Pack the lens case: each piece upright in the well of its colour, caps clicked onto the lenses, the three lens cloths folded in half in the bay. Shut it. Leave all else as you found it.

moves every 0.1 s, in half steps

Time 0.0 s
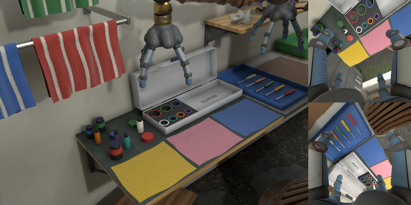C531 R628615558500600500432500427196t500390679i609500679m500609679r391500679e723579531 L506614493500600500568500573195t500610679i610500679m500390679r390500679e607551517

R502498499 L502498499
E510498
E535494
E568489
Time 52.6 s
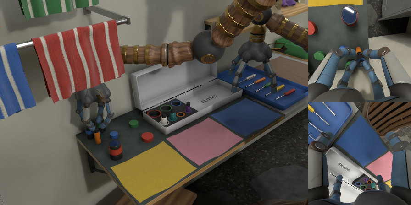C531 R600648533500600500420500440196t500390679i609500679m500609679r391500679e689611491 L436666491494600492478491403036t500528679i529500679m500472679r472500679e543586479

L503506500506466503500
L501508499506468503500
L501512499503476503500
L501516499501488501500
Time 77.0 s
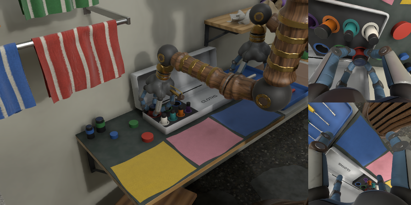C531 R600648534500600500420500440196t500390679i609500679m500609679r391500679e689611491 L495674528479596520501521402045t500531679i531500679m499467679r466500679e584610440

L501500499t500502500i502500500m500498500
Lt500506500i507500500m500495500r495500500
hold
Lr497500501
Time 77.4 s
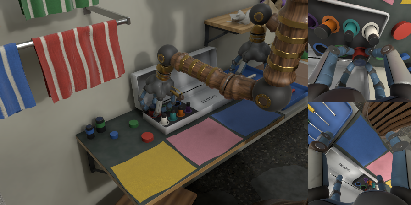C531 R600648534500600500420500440196t500390679i609500679m500609679r391500679e689611491 L495674528479596520501521402055t500537678i537500679m499462679r461500678e584610440

hold
Lr501500500
Lr501500500
Lm501500500
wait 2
L501480499i499500500m500501500r501500500
L501460499t500496499i494500498m500506498r507500498
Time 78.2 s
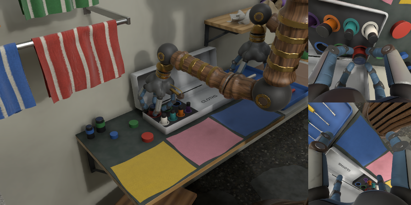C531 R600648534500600500420500440196t500390679i609500679m500609679r391500679e689611491 L495671528479596520501521402056t500538678i538500679m500462679r462500679e584610440

L499456493t500499500i498500500m500501500r502500500
L492460486t500497499i495500498m500505498r505500498
L473468465t500493497i489500496m500511496r511500496
L454478447t500499500i499500500m500501500r501500500
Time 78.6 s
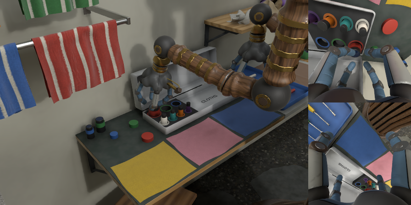C531 R600648534500600500420500440196t500390679i609500679m500609679r391500679e689611491 L491663522479596520501521402042t500532676i529500676m500470676r471500676e584610440

L440486444t500497500i495500499m500504499r505500499
L431492452t500505502i508500503m500493503r492500503e501490554
L425498463e497484576
L423500470e484480580
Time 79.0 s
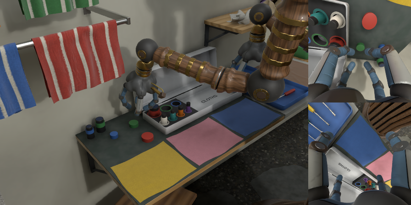C531 R600648534500600500420500440196t500390679i609500679m500609679r391500679e689611491 L475662513480596520501521402051t500536678i535500678m500465678r466500678e583608450

L422502472t500501501e472476575
L422502472e461474567
L420502470e453474558
L419502472e446474550
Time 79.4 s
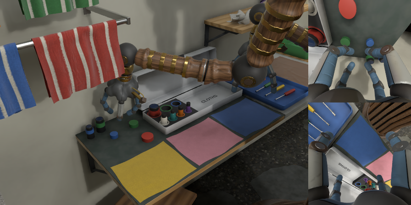C531 R600648534500600500420500440196t500390679i609500679m500609679r391500679e689611491 L457663506480596520501521402052t500536679i536500678m500464678r464500679e574603465

L419502472e439472543
L422500472e438470536
L429502476500500503500e440470529
L437506482e443472521
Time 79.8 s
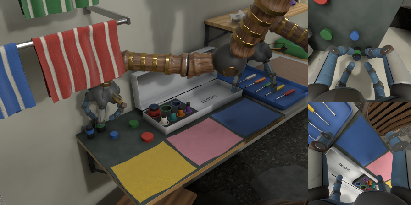C531 R600648534500600500420500440196t500390679i609500679m500609679r391500679e689611491 L442664501480596520501521402052t500536679i536500678m500464678r464500679e560596473

L450510487e453476514
L459512492
L463512496
L466510496
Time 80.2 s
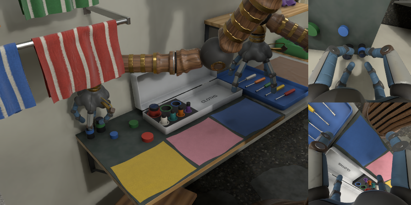C531 R600648533500600500420500440196t500390679i609500679m500609679r391500679e689611491 L430668499479596520501521402052t500536679i536500678m500464678r464500679e549591475

L482504498
L496500498
hold
hold
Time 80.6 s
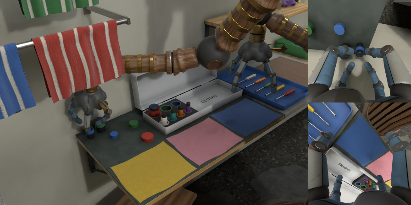C531 R600648533500600500420500440196t500390679i609500679m500609679r391500679e689611491 L428669498479596520501521402052t500536679i536500678m500464678r464500679e547590475

hold
hold
L501502501t500495500i496500500m500504500r504500500
L500506503
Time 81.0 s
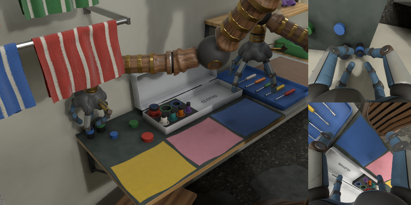C531 R600648533500600500420500440196t500390679i609500679m500609679r391500679e689611491 L428669499479596520501521402048t500534679i535500679m500466679r465500679e547590475

L498508504i496500500m500504500r505500500
L498508504t500498499i498500499m500502499r503500499
L498508504t500494498i492500497m500508497r508500497
L500508503t500499500i499500500m500501500r501500500
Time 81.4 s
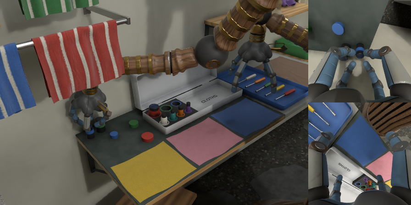C531 R600648533500600500420500440196t500390679i609500679m500609679r391500679e689611491 L427671500479596520501521402041t500530678i531500678m500470678r470500678e545590475

L501510501t500496499i494500498m500505498r506500498
L501512499t500503501i502500502m500497502r497500502
L501512499
L503514500i503500502
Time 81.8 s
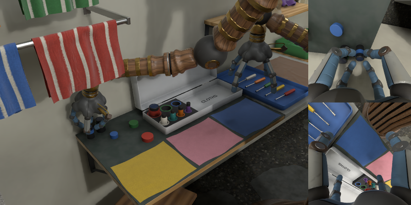C531 R600648533500600500420500440196t500390679i609500679m500609679r391500679e689611491 L427675500479596520501521402041t500530678i530500679m500470678r470500679e544589474

L503512500
L504512499
hold
L503500500
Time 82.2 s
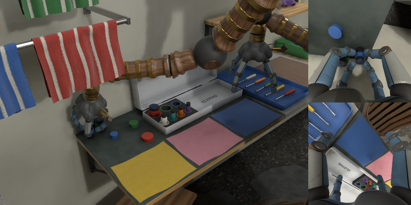C531 R600648533500600500420500440196t500390679i609500679m500609679r391500679e689611491 L427678500479596520501521402042t500531679i530500679m500469679r470500679e544590474

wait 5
L503496497
hold
L503496500
hold
hold
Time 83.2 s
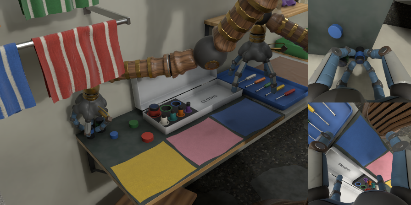C531 R600648533500600500420500440196t500390679i609500679m500609679r391500679e689611491 L427677500479596520501521402042t500531679i530500679m500469679r470500679e544590474

Lt500496500i495500500m500505500r505500500
hold
Lt500495500i495500500m500505500r505500500
Lt500496500i495500500m500505500r506500500
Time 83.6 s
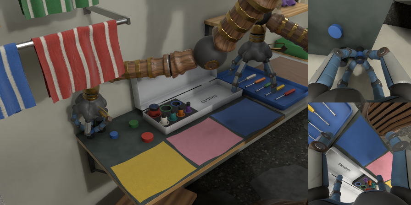C531 R600648533500600500420500440196t500390679i609500679m500609679r391500679e689611491 L427677500479596520501521402034t500527679i526500679m500474679r474500679e544590474

Lt500495500i495500500m500505500r505500500
Lt500501500i499500500m500505500r501500500
Lt500498498i495500497m500504498r505500497
Lt500493496i488500494m500510494r512500494
Lt500488494i482500491m500515491r518500491
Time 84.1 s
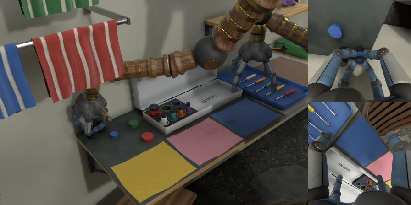C531 R600648533500600500420500440196t500390679i609500679m500609679r391500679e689611491 L427677500479596520501521402028t500525678i524500679m500477678r477500679e544590474

Lt500487494i481500490m500516491r519500490
hold
hold
L504480499
L504464499r518501491e507496513
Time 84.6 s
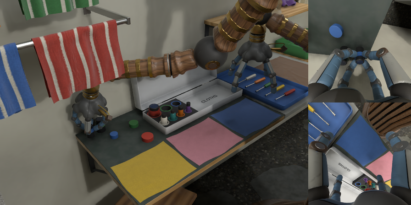C531 R600648533500600500420500440196t500390679i609500679m500609679r391500679e689611491 L427676500479596520501521402026t500524678i523500679m500478678r477500679e544590474

L511458500
L523460501
L537466498
L545470499
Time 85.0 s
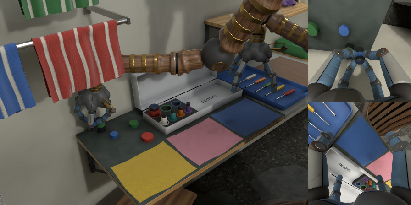C531 R600648534500600500420500440196t500390679i609500679m500609679r391500679e689611491 L433667500478596520501521402026t500524678i523500679m500478678r477500679e550592475

L551472499
L552472500
L557474502
L562476505e549520485
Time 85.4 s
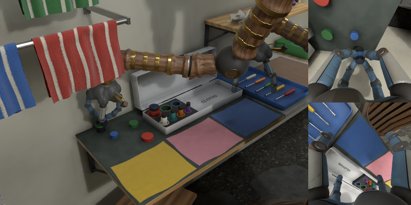C531 R600648533500600500420500440196t500390679i609500679m500609679r391500679e689611491 L443662500478595520501521402026t500524678i523500679m500478678r477500679e562598471

L572478510e556522478
L583480516499500499500
L589480516
L587480517
